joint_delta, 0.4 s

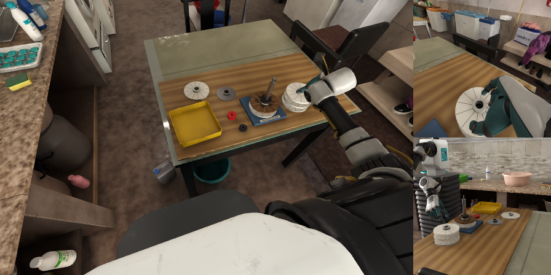R joints 5 54 83 26 -50 84, 492 -622 124, 47 17 -87, 35 -94 0, 40, tips 15 9 124, 15 85 125, 7 43 70, -10 41 61, -22 40 55. Torso joints 365. Base. Camera 69 -28 670, 48 -16 -86, -31 -95 0

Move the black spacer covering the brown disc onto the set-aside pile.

R306569722404447755501t500499500i500501500m500501504r500500503l500500503 B500500500
